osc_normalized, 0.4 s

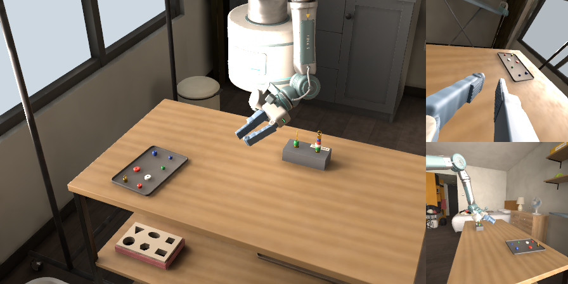R 597 244 113, 76 -45 -47, -46 -88 10, 26. Base. Camera 1719 968 989, -67 -49 -56, -58 82 -3

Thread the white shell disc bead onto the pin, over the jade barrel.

[0.427, -0.410, -0.094, -0.002, -0.018, -0.200, 0.43, 0.000, 0.000, 0.000]
